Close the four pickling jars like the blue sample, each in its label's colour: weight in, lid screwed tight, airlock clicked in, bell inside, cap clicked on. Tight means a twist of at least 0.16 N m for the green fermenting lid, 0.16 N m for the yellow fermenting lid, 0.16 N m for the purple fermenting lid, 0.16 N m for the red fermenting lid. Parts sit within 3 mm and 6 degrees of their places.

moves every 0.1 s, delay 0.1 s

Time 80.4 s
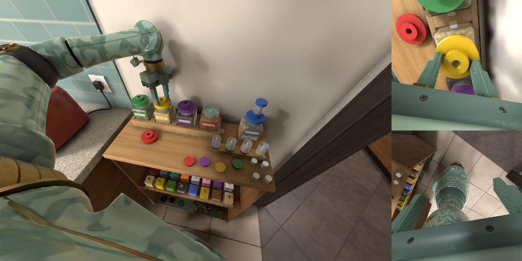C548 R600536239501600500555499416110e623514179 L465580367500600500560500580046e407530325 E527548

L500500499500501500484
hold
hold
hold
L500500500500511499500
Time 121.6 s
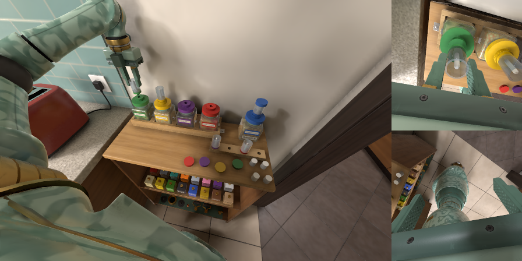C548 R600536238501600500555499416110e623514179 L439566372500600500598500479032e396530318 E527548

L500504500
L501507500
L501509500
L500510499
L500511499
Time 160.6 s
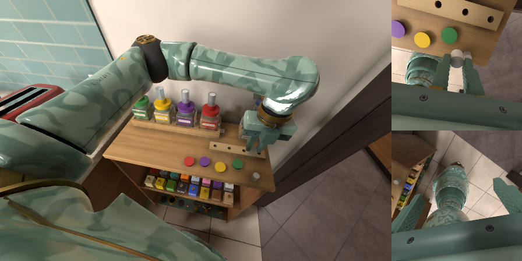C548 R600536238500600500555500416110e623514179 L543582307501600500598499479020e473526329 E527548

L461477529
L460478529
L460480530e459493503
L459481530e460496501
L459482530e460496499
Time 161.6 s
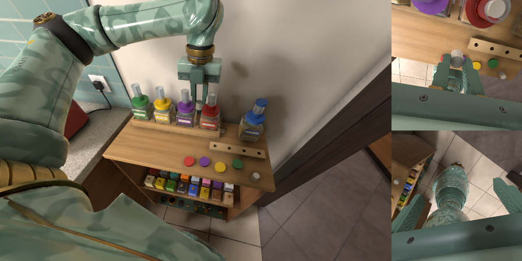C548 R600536238500600500555500416110e623514179 L499561341501600500598499479020e426519331 E527548

L458490531
L458492531
L458494531
L459496530
L463499527
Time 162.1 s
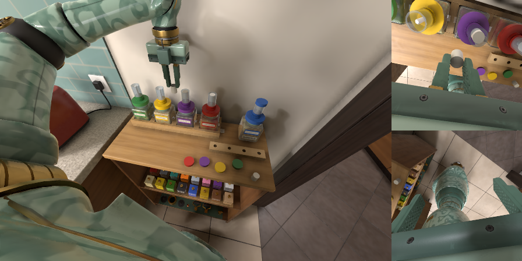C548 R600536238500600500555500416110e623514179 L479557356501600500598499479020e415520327 E527548

L469501523
L477502517e493508499
L487502509
hold
hold
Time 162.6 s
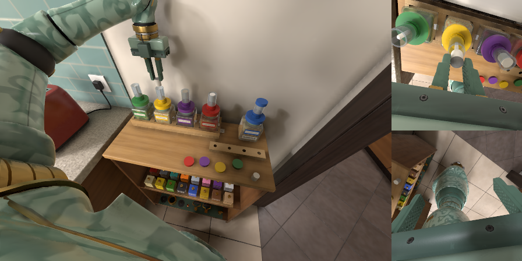C548 R600536238501600500555499416110e623514179 L465557367500600500598500479020e409523325 E527548

hold
hold
L500503500
L501507499
L500512499
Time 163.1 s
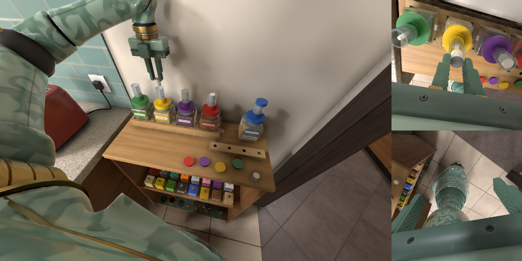C548 R600536238501600500555499416110e623514179 L465558367500600500598500479020e409524325 E527548

L500515500
L500515500
L500512499
L499506499
hold
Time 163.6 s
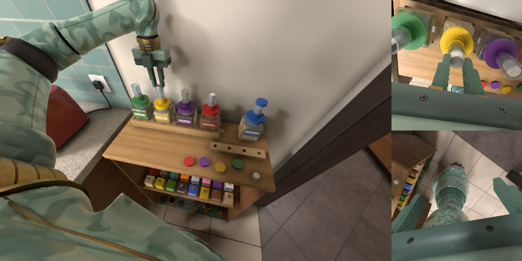C548 R600536238501600500555499416110e623514179 L465565367500600500598500479020e408527325 E527548

hold
hold
L500500500500500500509
hold
hold
hold
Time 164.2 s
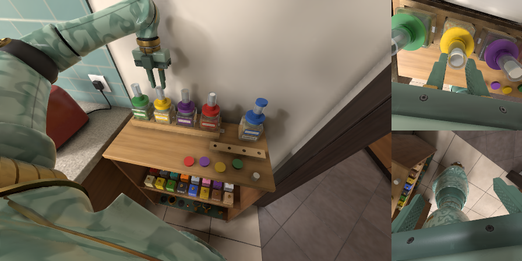C548 R600536238501600500555499416110e623514179 L465565367500600500598500479029e408527325 E527548

L500497499
L500492500
L505488496
L513486489
L522488481
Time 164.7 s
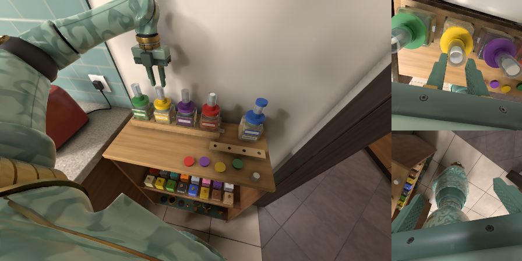C548 R600536238501600500555499416110e623514179 L466562366500600500598500479029e409526325 E527548

L531492474
L538497470
L540502468
L541507467
L541510466
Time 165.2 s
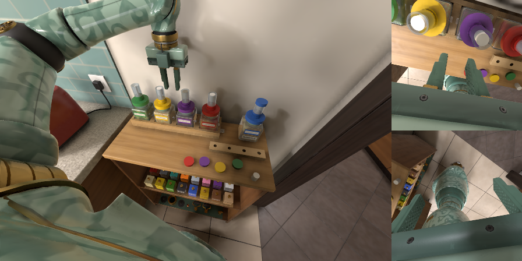C548 R600536238501600500555499416110e623514179 L484560351500600501598500479029e419520329 E527548

L541512466e528502509
L540514467
L540517467
L539518468
L539519468
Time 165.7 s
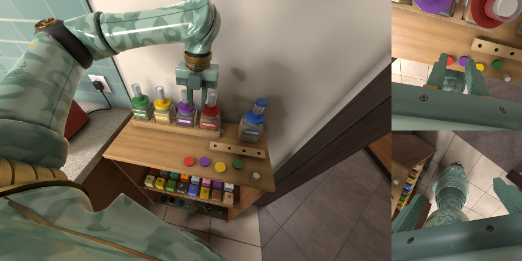C548 R600536239501600500555499416110e623514179 L506568333500600501598501479029e436521333 E527548

L539520469
L538522469e539512503
L538523469
L537524470
L537525471
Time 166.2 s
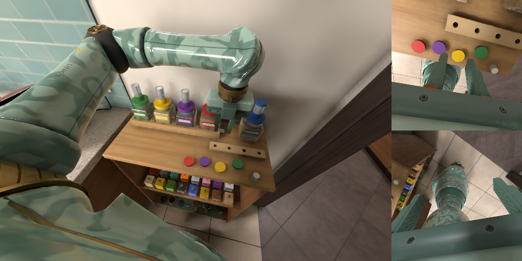C548 R600536238501600500555499416110e623514179 L526579316500600500598501479029e458525333 E527548

L537527470
L536527471e541519490
L534527473e538521488
L532527475e535521486
L527525479
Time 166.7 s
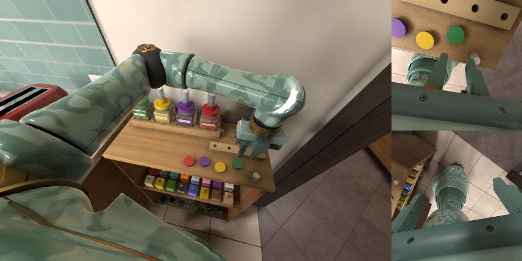C548 R600536239501600500555499416110e623514179 L544593301499600500598501479029e479535327 E527548

L520521484
L513515490
hold
hold
hold
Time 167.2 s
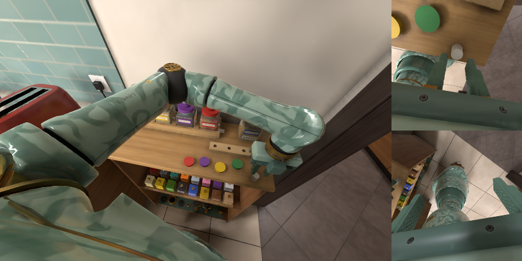C548 R600536239501600500555499416110e623514179 L552602295500600500598500479029e486539324 E527548

L500500500
L500505500
L500514500
L499517500
L499513500
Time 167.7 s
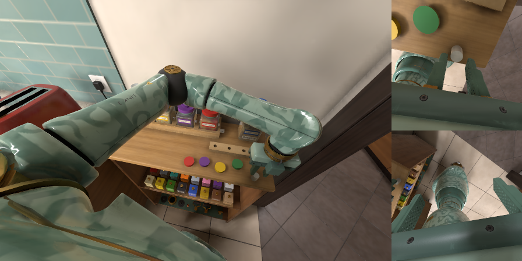C548 R600536239501600500555500416110e623514179 L552605295500600500598500479029e486543323 E527548

L499507500
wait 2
L500500500
hold
L500500500500500500489
hold
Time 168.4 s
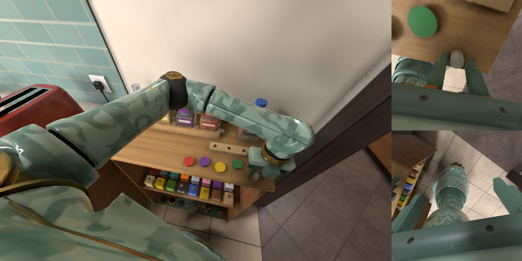C548 R600536239501600500555499416110e623514179 L552608295500600500598500479029e486544323 E527548

hold
hold
L500495499
L500488499
L496480502
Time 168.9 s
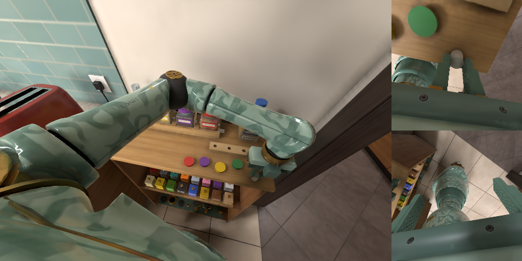C548 R600536239501600500555499416110e623514179 L552607295500600500598500479020e486543323 E527548

L488474507
L479471514
L470470520e469482515
L464471524e461483516
L461473526e458484514
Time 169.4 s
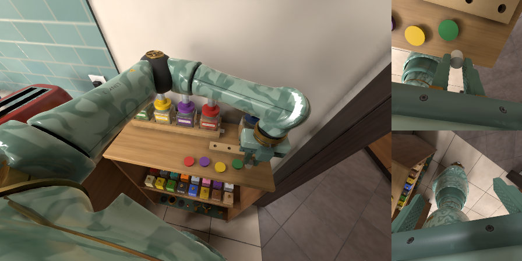C548 R600536239500600500555500416110e623514179 L542593302501600500598499479020e477534328 E527548

L460475527
L459477527
L458477527
L458478527
L458479528e454493500
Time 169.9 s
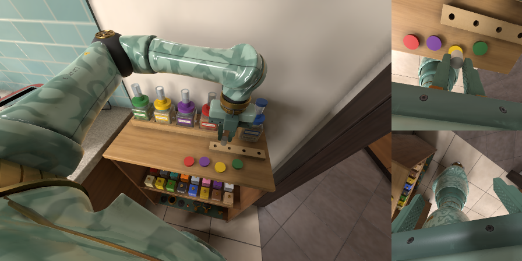C548 R600536238500600500555500416110e623514179 L519579318501600500598499479020e448525334 E527548

L458480528e456494497
L458481528e457496495
L457481528
L457482528
L457482529
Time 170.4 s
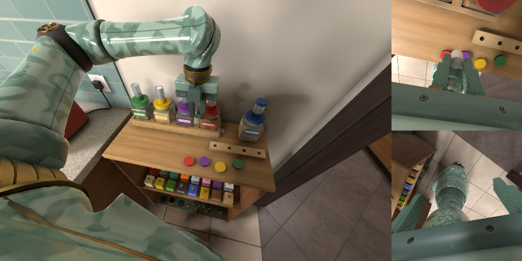C548 R600535238500600500555500416110e623514179 L497568332501600500598499479020e425522331 E527548

L457483528
L456485529
L457486529
L456487529
L456487529
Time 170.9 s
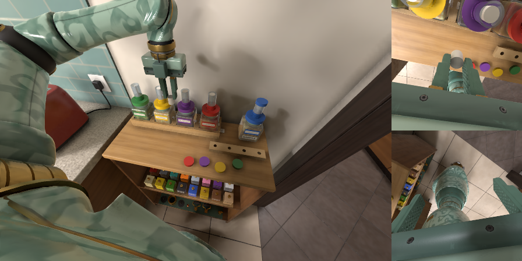C548 R600535238500600500555500416110e623514179 L477561346501600500598499479020e411522326 E527548

L455489530
L456491530
L456493530
L457495529
L459497527
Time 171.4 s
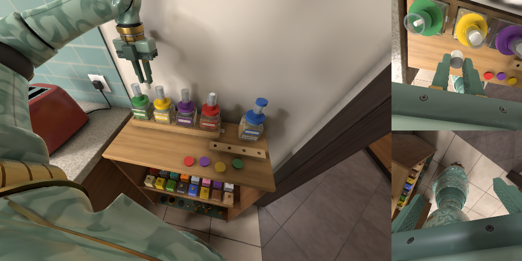C548 R600535238500600500555500416110e623514179 L452556364501600500598499479020e400524319 E527548

L464500523
L471502519
L480502513
L491501506
hold
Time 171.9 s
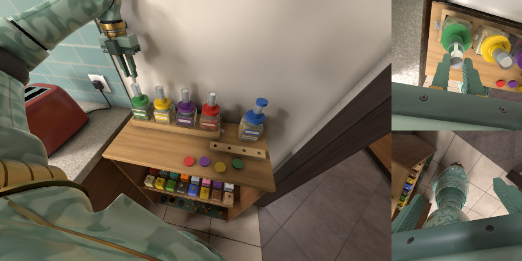C548 R600535238501600500555499416110e623514179 L439557372500600500598500479020e398526318 E527548

hold
hold
hold
L500503500
L500507500
L500512500
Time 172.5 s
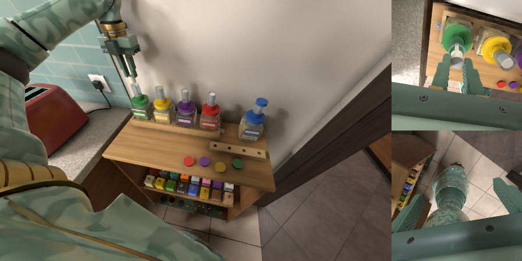C548 R600535238501600500555499416110e623514179 L439557373500600500598500479020e398526318 E527548

L500515499
L500515499
L500512500
L500506500
hold
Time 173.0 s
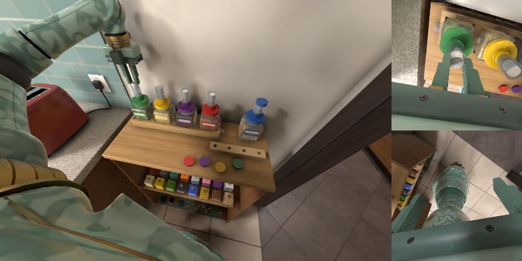C548 R600535238501600500555499416110e623514179 L439564373500600500598500479020e396529318 E527548

L500500499
hold
L500500499500500500528
hold
hold
hold
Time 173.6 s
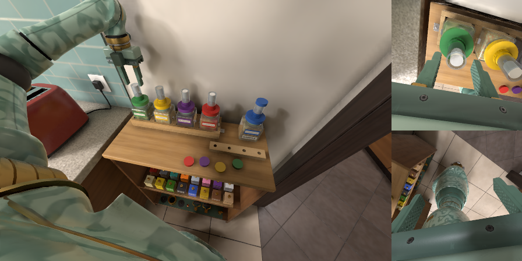C548 R600535238501600500555499416110e623514179 L439565372500600500598500479048e396529318 E527548

L499498500
L500494500
L501490499500499500500
L507487493
L516487486500498500500
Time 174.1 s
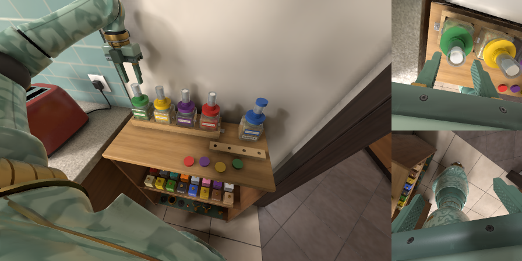C548 R600535238501600500555499416110e623514179 L440562372500600500598500480048e397528318 E527548

L526491478
L532497472500498500500
L536503468500498500500
L537508467500498500500
L537513467499498499500
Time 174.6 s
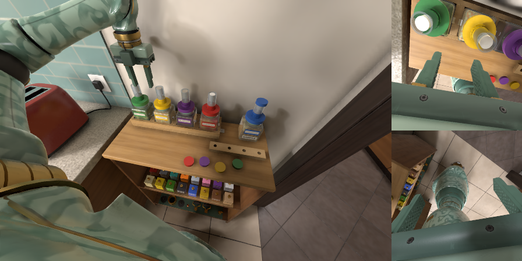C548 R600535238501600500555499416110e623514179 L455560359499600501599501483048e398526318 E527548

L537517468499498499500
L536520468499498499500
L535522469500497500500
L535523470500497500500e519508513
L535524470e522508514
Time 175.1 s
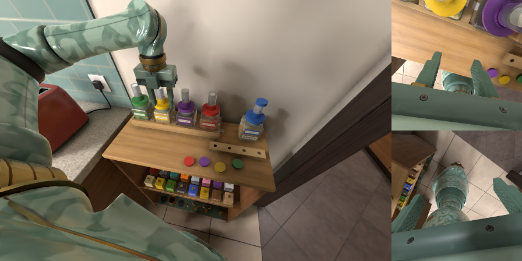C548 R600536238501600500555499416110e623514179 L474570342499600501599501488048e404526323 E527548

L534526470499498499500
L533528471500498499500
L532528472500498499500
L532529472500498499500
L531531472500498499500
